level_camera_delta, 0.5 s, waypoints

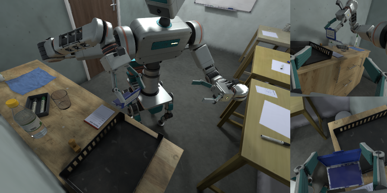R -30 385 418, 48 78 -40, -65 0 -76, 108. L 308 449 526, -99 -10 -13, -13 0 99, 132. Camera 632, 4 69 72, 100 -6 0

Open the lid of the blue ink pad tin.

R341527460501578501489 L502500501500500500500
